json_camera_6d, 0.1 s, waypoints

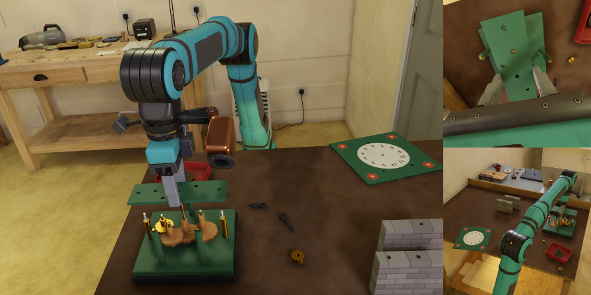R -84 78 660, 10 85 51, 6 -52 85, 57. Base. Camera 1453, -10 -85 -51
{"arm": {"position": [-0.084, 0.078, 0.660], "rotation": [-0.993, 0.056, 0.104, 0.060, -0.520, 0.852], "gripper": 0.057}, "base": [0.000, 0.000, 0.000]}

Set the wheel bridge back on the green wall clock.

{"arm": {"position": [-0.084, 0.081, 0.662], "rotation": [-0.993, 0.048, 0.110, 0.069, -0.518, 0.853], "gripper": 0.047}, "base": [0.000, 0.000, 0.000]}
